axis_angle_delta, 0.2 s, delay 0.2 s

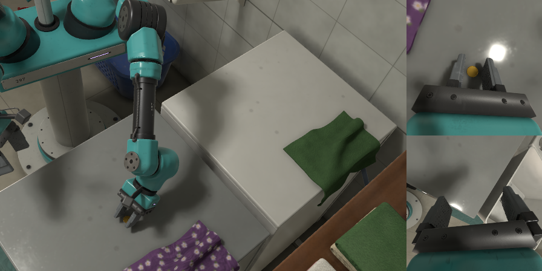R 611 -271 1060, 59 19 -79, 74 -51 43, 94. L 804 -64 875, 25 -64 -72, -93 -36 -1, 33. Camera 1279 -252 2089, -42 35 -83, 49 87 12

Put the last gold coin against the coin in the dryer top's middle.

left position: -0.1 0.1 1.0; gripper: 5.4
